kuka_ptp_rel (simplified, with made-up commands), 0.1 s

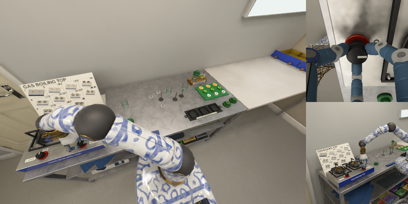R joints -62 44 -4 77 4 58 90, 339 484 964, -1 2 -100, 84 -54 -2, 26, tips 0 -21 145, 18 11 145, -17 10 146. Torso joints 577. Base. Camera 12 126 1597, 61 -19 -77, -31 -95 0

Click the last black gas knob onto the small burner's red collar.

PTP_REL {A1 0.00, A2 0.23, A3 0.01, A4 -0.03, A5 0.01, A6 -0.20, A7 0.00}
GRIP(11.0)
